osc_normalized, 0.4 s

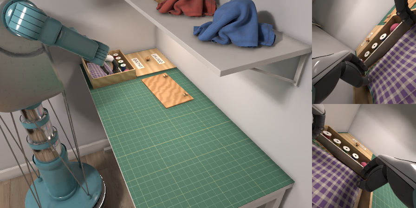R 472 30 861, 17 3 -98, 92 -35 15, 20, tips 15 29 124, 21 64 125, 4 64 125. L 537 221 862, 18 4 -98, -92 35 -16, 20, tips 15 -29 125, 21 -64 126, 4 -64 125. Base. Camera -237 -1108 1587, 54 59 -59, 72 -70 -4

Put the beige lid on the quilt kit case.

[0.058, -0.018, 0.077, 0.023, 0.033, -0.001, 0.56, 0.000, 0.000, 0.000, 0.000, 0.000, 0.000, 0.000, 0.000, 0.000, 0.069, -0.022, 0.077, 0.017, 0.052, 0.000, 0.58, 0.000, 0.000, 0.000, 0.000, 0.000, 0.000, 0.000, 0.000, 0.000, 0.000, 0.000, 0.000]
